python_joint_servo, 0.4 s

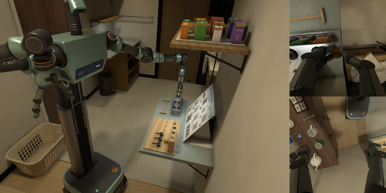R joints 27 99 126 -67 106 127, 331 -395 490, 0 0 -100, 0 100 0, 126, tips 0 -75 146, 12 74 147, -12 74 147. L joints 43 48 33 33 -89 -122, 476 686 165, 0 0 -100, -12 99 0, 14, tips 0 16 145, 12 -15 147, -12 -16 146. Torso joints 837. Base. Camera 916 -744 882, -42 75 -51, 87 50 3
right.servo_j([0.465, 1.734, 2.199, -1.162, 1.852, 2.218])
right.gripper.move(0.126)
right.move_thumb(0.000, -0.075, 0.146)
right.move_index(0.012, 0.074, 0.147)
right.move_middle(-0.012, 0.074, 0.147)
left.servo_j([0.759, 0.846, 0.583, 0.580, -1.545, -2.122])
left.gripper.move(0.014)
left.move_thumb(0.000, 0.016, 0.145)
left.move_index(0.012, -0.015, 0.147)
left.move_middle(-0.012, -0.016, 0.146)
torso.move(0.837)
base.move(0.000, 0.000, 0.000)

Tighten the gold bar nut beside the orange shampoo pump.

right.servo_j([0.457, 1.751, 2.198, -1.155, 1.836, 2.213])
left.servo_j([0.781, 0.836, 0.554, 0.558, -1.535, -2.830])
left.gripper.move(0.000)
left.move_thumb(0.000, 0.001, 0.139)
left.move_index(0.012, -0.003, 0.142)
left.move_middle(-0.012, -0.006, 0.143)
